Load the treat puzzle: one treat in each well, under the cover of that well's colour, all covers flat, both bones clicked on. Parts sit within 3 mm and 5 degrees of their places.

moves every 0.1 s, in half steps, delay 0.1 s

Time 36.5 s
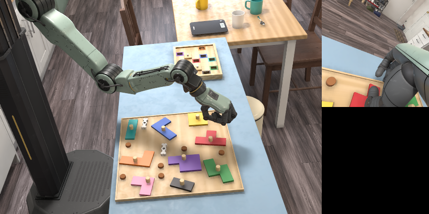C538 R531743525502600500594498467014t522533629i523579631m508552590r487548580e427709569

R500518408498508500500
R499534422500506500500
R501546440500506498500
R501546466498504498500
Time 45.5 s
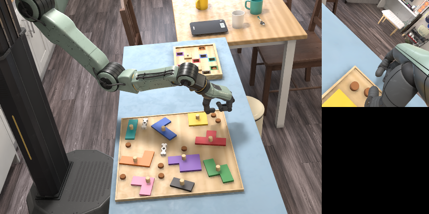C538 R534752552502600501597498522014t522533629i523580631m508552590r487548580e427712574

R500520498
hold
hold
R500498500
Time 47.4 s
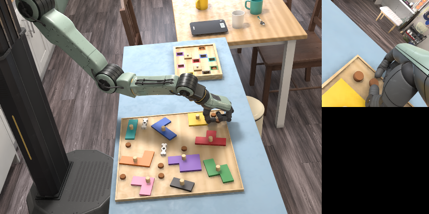C538 R533760551503600500598498521007t522537629i524574631m508552590r487548580e425713575

Rt500502500i500495500
Rt500502500i500498500
Rt500500499i500498499m500500499r500500499
Rt500499499m500500497r500500498
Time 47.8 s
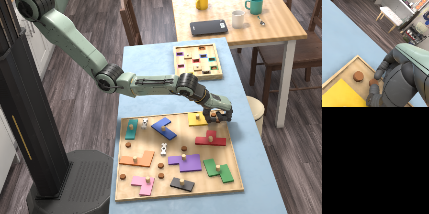C538 R533760551503600500598497521004t522538629i524571631m508552589r487548580e426713575

Rr500500497
Rt500502499i500498499m500500497r500501497
hold
hold
Rt500502500m500500499
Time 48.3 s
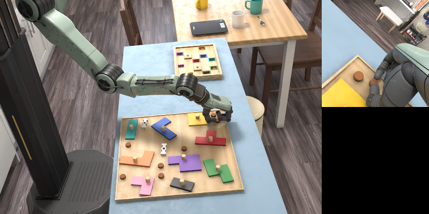C538 R533760551502600500598498521005t522537628i524570631m508552586r487549576e425713574

R500488500
R500472500
R501452508500498500500
R500436522500496500500
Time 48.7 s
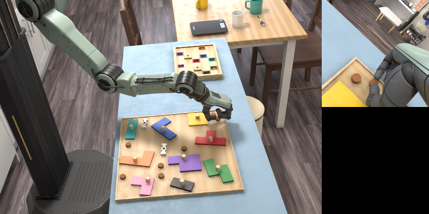C538 R533754552503600500598497522004t522538629i524570631m508552585r487549576e426713574

R502436544500490502500
R504450568500484502500
R507468586502480500500
R506484594502478500500
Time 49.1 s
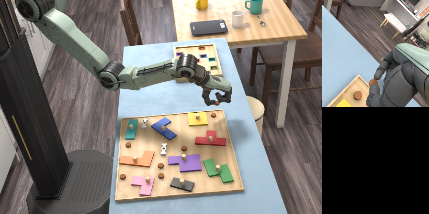C538 R534743566503600500595497532004t522538629i524570631m508552585r487549576e428712579

R505492598500476502500
R505496602500476502500
R507500602502478500500
R507502602502476500500
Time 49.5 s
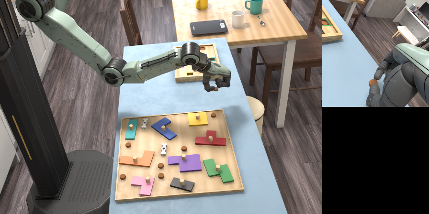C538 R535742588502600501587498549004t522538629i524570631m508552585r487549576e430712587

R505500600500476500500
R505498600500476500500
R505500602502476500500
R507500602502478500500
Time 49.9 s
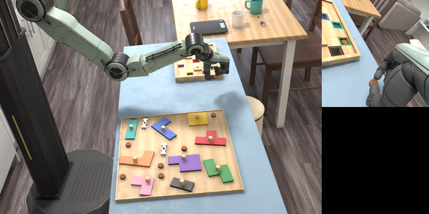C538 R536742611502600501577498564004t522538629i524570631m508552585r487549576e434711596

R505500600500478500500
R505498600500476500500
R505498600502476500500
R505500600502478500500
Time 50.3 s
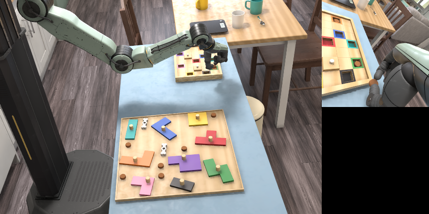C538 R537742634501600501564498577004t522538629i524570631m508552585r487549576e438707605

R507500600500478500500
R507502598500476500500
R504508594502478500500
R504514588502480498500
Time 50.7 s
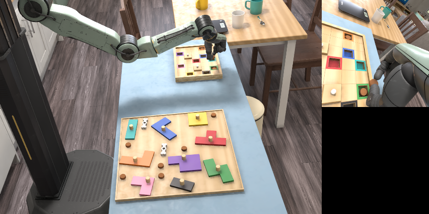C538 R538743656500600501549499587004t522538629i524570631m508552585r487549576e443699614

R505526576502482498500
R503540562502486500500
R502544542502492500500
R502538518500496498500
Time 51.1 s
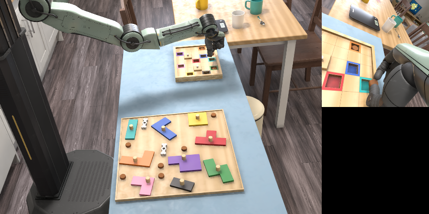C538 R538751670500600502539499592004t522538629i524570631m508552585r487549576e447691621

R502524504
hold
hold
R500500498
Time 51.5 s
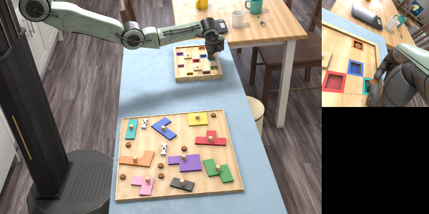C538 R539754671501600501539498592004t522538629i524570631m508552585r487549576e447691622

hold
R500506498502500500500
R500512498
R500516498
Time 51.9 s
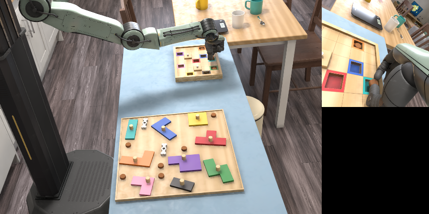C538 R539755670501600502539498592004t522538629i524570631m508552585r487549576e447691621

R502516500
R500510500
R500502500
hold
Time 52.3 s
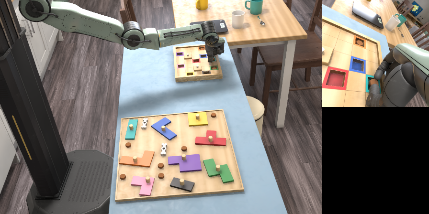C538 R539757670501600502539497592004t522538629i524570631m508552585r487549576e448690621

R500500500
Rt501502499i500498500
Rt500501500i500499500
Rt499500500i500500499
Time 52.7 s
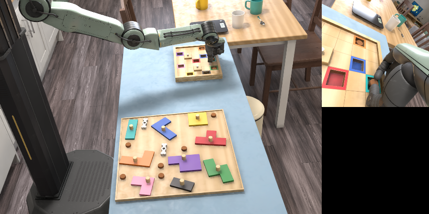C538 R539757670501600502539497592004t522538629i524570631m508552585r487549576e448690621

Rt500499500i500501499
hold
Rt500498500i499503500m500500501
Rt500495500i499507500m500500502r500499502
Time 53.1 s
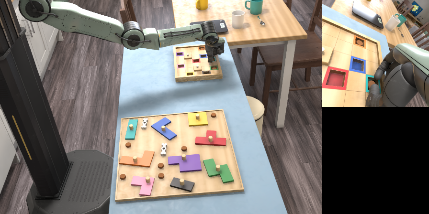C538 R539757670501600502539497592006t522537629i524571630m508552585r487549576e448690621

Rt500494500i499508500m500500503r500499503
Rt500497500
Rm500500502r500500502
Rt500501500m500500502
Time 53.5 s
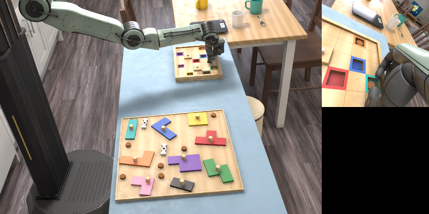C538 R539757670501600502539497592014t522533629i523579630m508552589r487548579e448690621

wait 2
R500498500
R500488500e502486500
R500472500e502470500
R500458500e500460500
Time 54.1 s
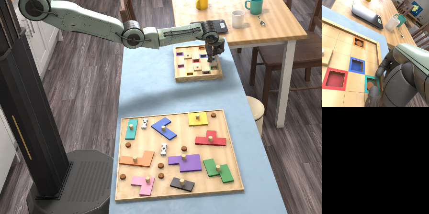C538 R539754670501600502539497592013t522533629i523579630m508552589r487548579e448687621

R498452500e500460500
R498452500e500460500
R500458500e500458500
R500472500e502458500
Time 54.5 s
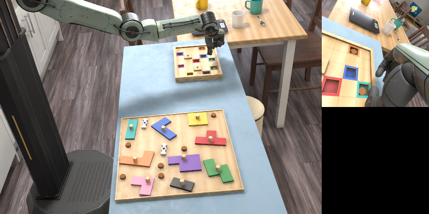C538 R539744670501600502539497592013t522533629i523579630m508552589r487548579e448678621

hold
hold
hold
hold
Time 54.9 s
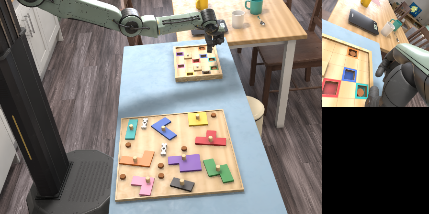C538 R539743670501600502539497592013t522533629i523579630m508552589r487548579e448675621

hold
R498498482500506500500
R497498462500514500500
R493502440500520500500
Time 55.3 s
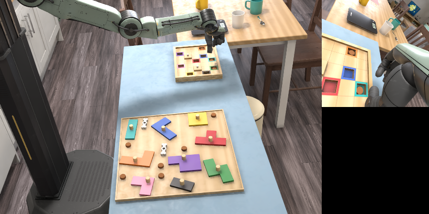C538 R539742666501600502543498590013t522533629i523579630m508552590r487548579e445680619

R491500424500526500500
R490500409500530502500
R491502402500532502500
R491502398500534500500
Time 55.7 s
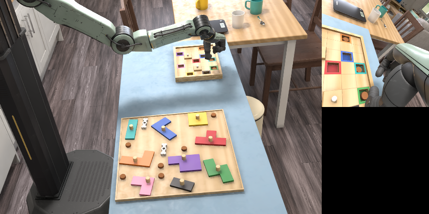C538 R537742647502600502562497578013t522533629i523579630m508552590r487548579e436693610

R489502399498534500500
R489502399498534502500
R491500398500534502500
R491500398498534500500
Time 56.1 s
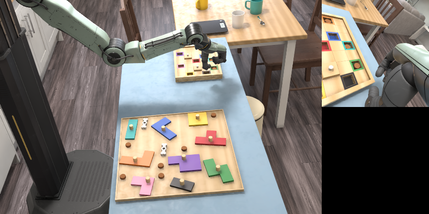C538 R535742624502600502581497559013t522533629i523579630m508552590r487548579e428702602

R491502398498536500500
R491502400498536500500
R491500400498534500500
R491502398498534502500
